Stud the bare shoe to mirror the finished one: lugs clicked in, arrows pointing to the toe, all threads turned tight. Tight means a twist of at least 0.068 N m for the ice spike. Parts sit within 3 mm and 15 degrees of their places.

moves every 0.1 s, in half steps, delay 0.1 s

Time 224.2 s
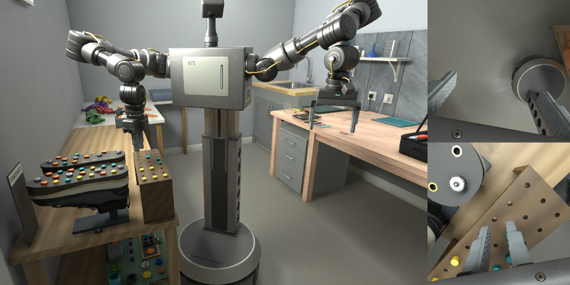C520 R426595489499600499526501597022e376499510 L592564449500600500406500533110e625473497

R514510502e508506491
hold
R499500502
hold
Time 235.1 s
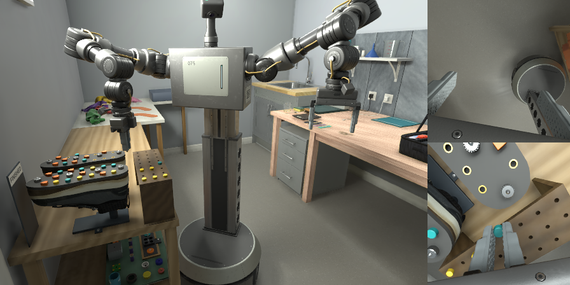C520 R412590478501600500508500600012e371496516 L592564449500600500406500533110e625473497

R424500485
R456500490
R482500497
hold
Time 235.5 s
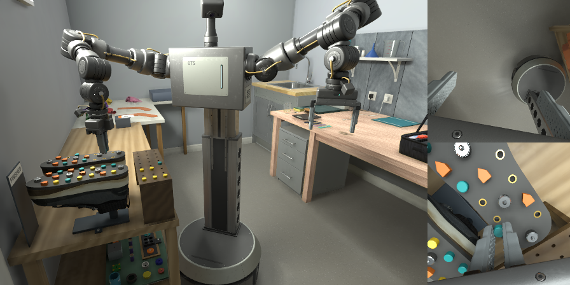C520 R395590474500600500508500600012e365497522 L592564449500600500406500533110e625473497

hold
hold
hold
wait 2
R503500499
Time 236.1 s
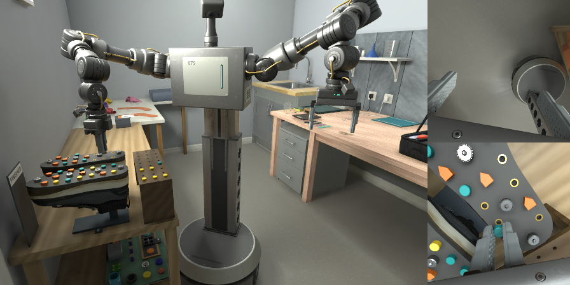C520 R395590474500600500508500600012e364497522 L592564449500600500406500533110e625473497

hold
R502500501
hold
hold
hold
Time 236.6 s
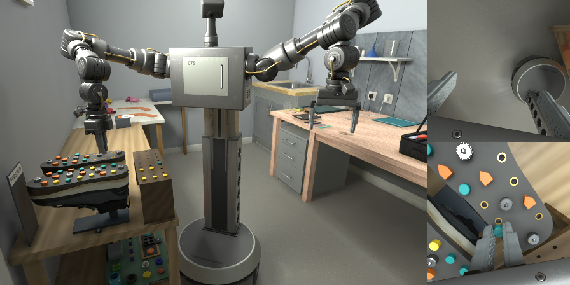C520 R395590474500600500508500600012e364497522 L592564449500600500406500533110e625473496

R500508500
R500518500
R500524500
R498522499
R500518500
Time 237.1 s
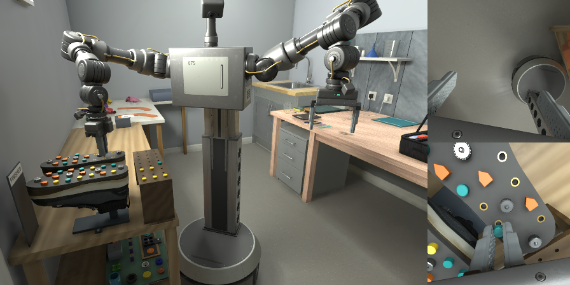C520 R395593474500600500508500600012e364499521 L592564449500600500406500533110e625473497

R500512500
hold
hold
hold
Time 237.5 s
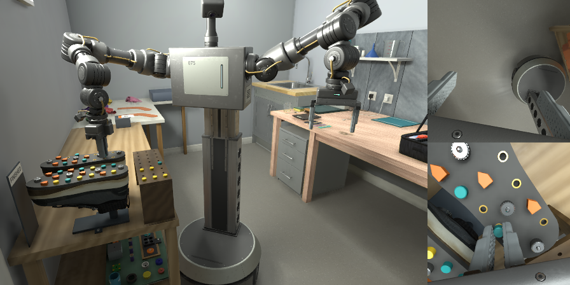C520 R395595474500600499508501600012e364500521 L592564449500600500406500533110e625473496

R500498500
R500486500
R500476500
R502472501
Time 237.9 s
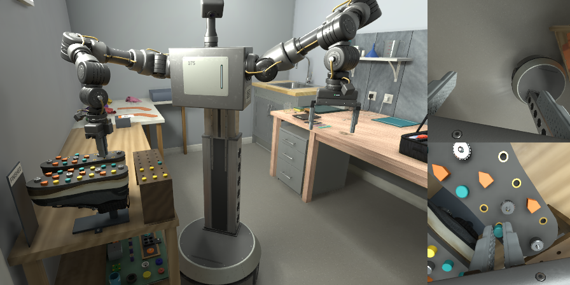C520 R395593474500600500508500600012e364499521 L592564449500600500406500533110e625473497

R501482503
hold
hold
hold
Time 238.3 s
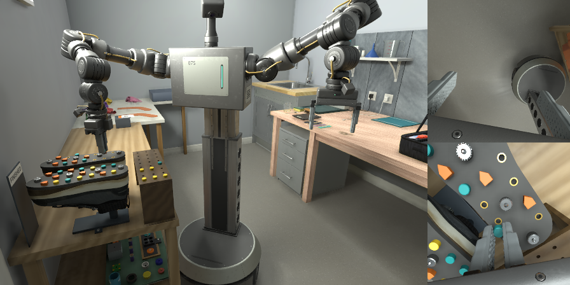C520 R395590474500600500508500600012e364497522 L592564449500600500406500533110e625473497

hold
R500508500
R500518500
R500522500
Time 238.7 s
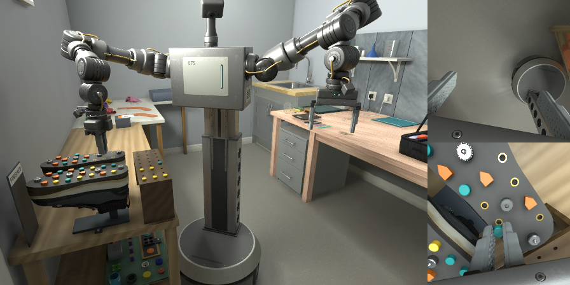C520 R395591474500600500508500600012e364498522 L592564449500600500406500533110e625473497

R500522500
R500518500
R500512500
R500508500
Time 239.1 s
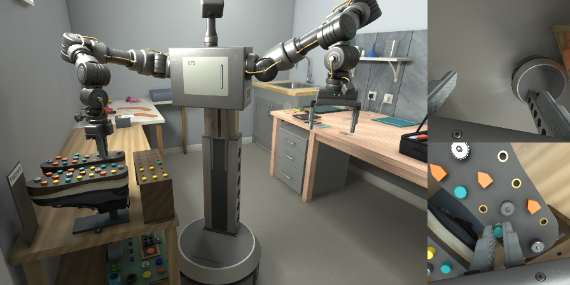C520 R395595474500600500508500600012e364500521 L592564449500600500406500533110e625473496

R500506500
hold
hold
R502500501500500500510
R500502500500500500505
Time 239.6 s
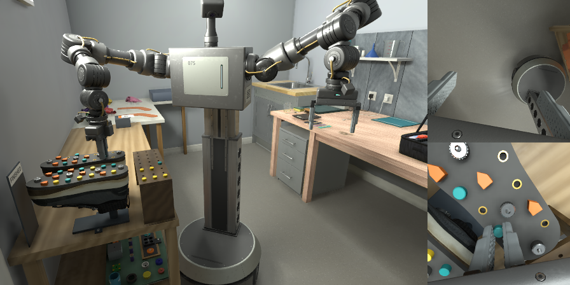C520 R395596474500600500508500600012e364501520 L592564449500600500406500533110e625473496

hold
R500498500
R500488500
R500482500
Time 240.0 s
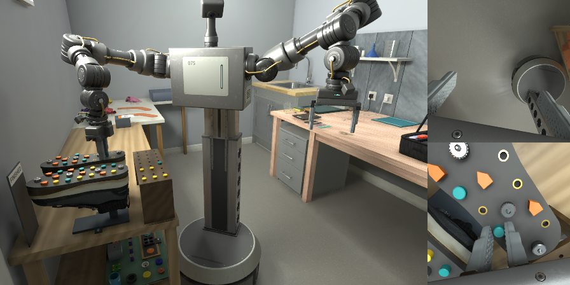C520 R395596474500600500508500600017e364501520 L592564449500600500406500533110e625473497

R499482502
R499488502500500500483
R500494500
R500500500
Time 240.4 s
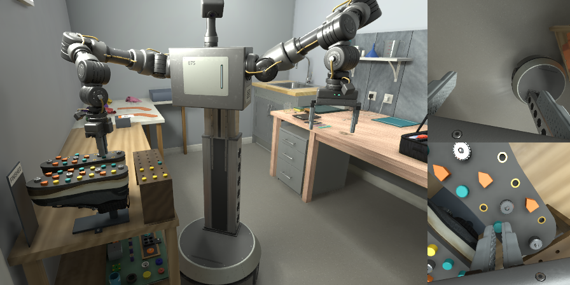C520 R395593474500600500508500600003e364499521 L592564449500600500406500533110e625473497

R500502500
R500504500
R500508500
R500516500
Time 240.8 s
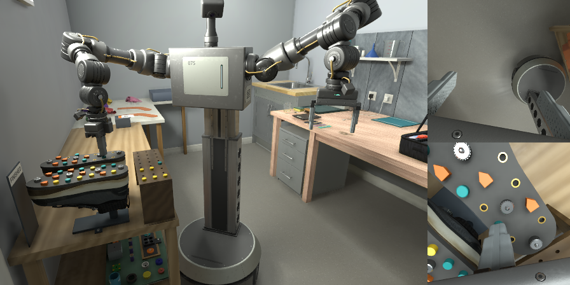C520 R395593474500600500508500600000e364499521 L592564449500600500406500533110e625473497

R500528500
R500538500
R500540500
R500534500
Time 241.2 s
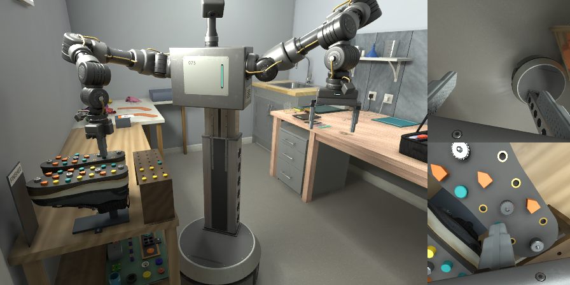C520 R395594474499600499509501600000e364500521 L592564449500600500406500533110e625472496

R499512502503500497500e499498502
R499490502e499484506
R499486502
R500486500
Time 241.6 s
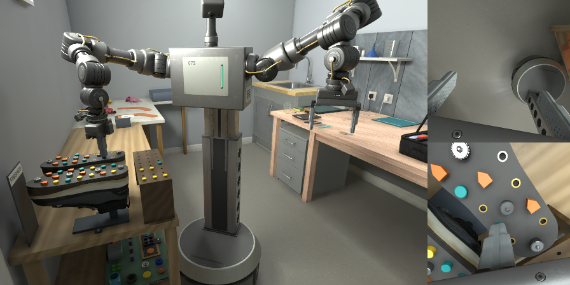C520 R395594474500600500508500600000e365499521 L592564449500600500406500533110e625473496

hold
hold
hold
hold
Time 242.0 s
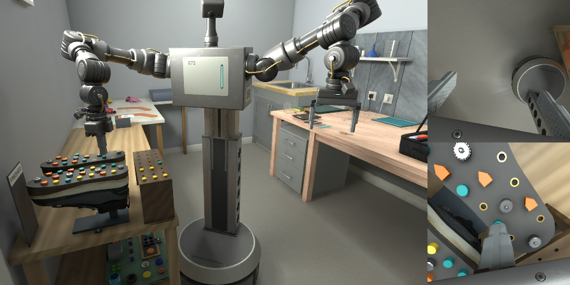C520 R395592474500600500508500600000e365498521 L592564449500600500406500533110e625472497

hold
R499500502
R499500502
hold
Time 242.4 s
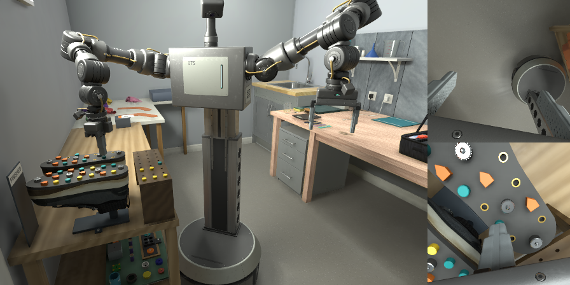C520 R395592474500600500508500600000e364498521 L592564449500600500406500533110e625473496

hold
R509502499500500500522
R523502501
R556504502
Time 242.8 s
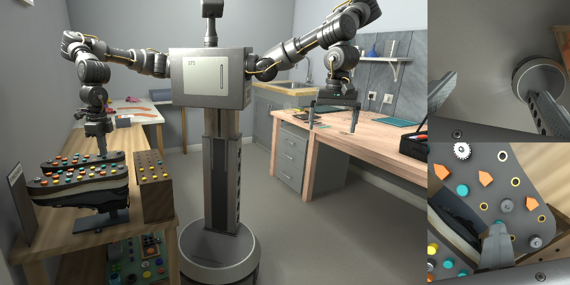C520 R396593474500600500509500600000e365498521 L592564449500600500406500533110e625473496

R586508502
R612512502
R622512500
R626512501
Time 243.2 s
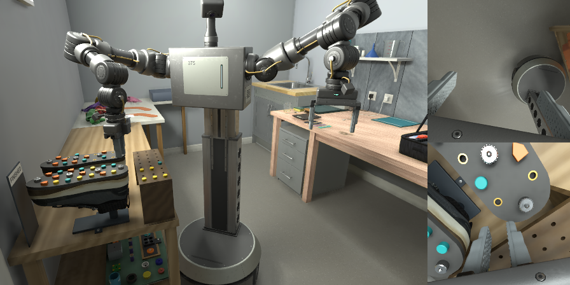C520 R414594475500600500508500600022e372499514 L592564449500600500406500533110e625472496

R625512503e582506441
R618512505e584506447
R605510504
R571506502
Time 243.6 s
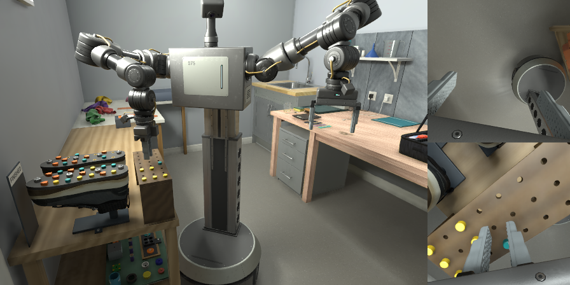C520 R438597475500600500508500600022e388501502 L592564449500600500406500533110e625473497

R541504500
hold
R502500501
hold
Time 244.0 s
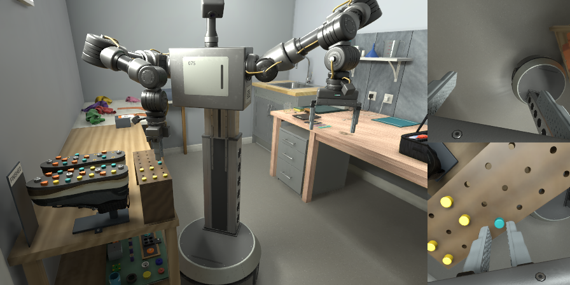C520 R446598475500600500509500600022e396502497 L592564449500600500406500533110e625473497

hold
hold
hold
hold
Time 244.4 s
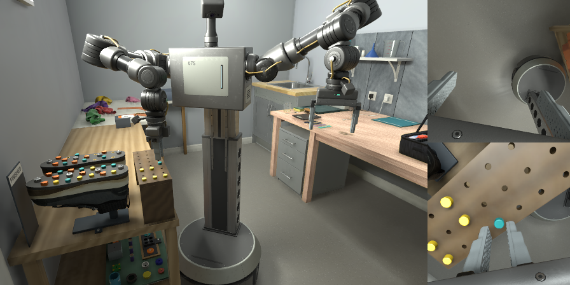C520 R446598475500600500508500600022e396502497 L592564449500600500406500533110e625473497

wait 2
R502510501
R502520501
R499526502
R497522501
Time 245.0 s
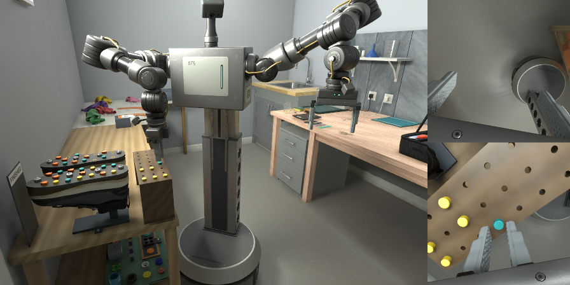C520 R446599475500600500508500600022e396504497 L592564449500600500406500533110e625473497

R498516499
R500510500500500500478
hold
hold
